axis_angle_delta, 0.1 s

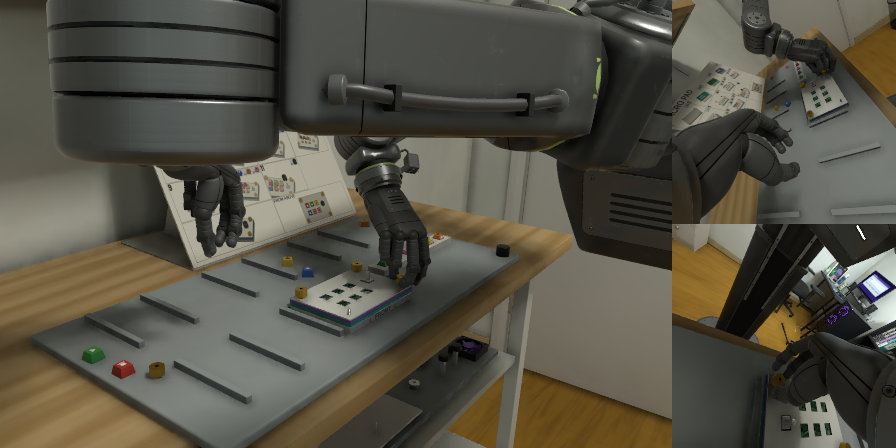R 354 -3 49, 0 0 -100, -90 43 0, 17, tips 9 24 105, 24 53 105, 3 54 106, -8 34 53, -18 34 48. L 443 243 139, 0 0 -100, -34 94 0, 21, tips 13 -22 104, 20 -57 105, 5 -56 106, -8 -34 55, -18 -33 50. Base. Camera -41 673 361, 58 -76 -30, -79 -61 3

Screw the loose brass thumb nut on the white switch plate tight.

right position: 0.0 0.0 0.0; gripper: 1.0; thumb: -0.3 0.6 -0.1; index: 0.1 -0.6 -0.1; middle: 0.5 0.0 -0.1; ring: 0.0 0.0 0.0; little: 0.0 0.0 0.0
left position: 0.0 0.0 0.0; rotation: 1.00 0.08 -0.01 0.1; gripper: 2.1; thumb: 0.0 0.0 0.0; index: 0.0 0.0 0.0; middle: 0.0 0.0 0.0; ring: 0.0 0.0 -0.1; little: -0.1 0.0 -0.1
base: 0.0 0.0 0.0
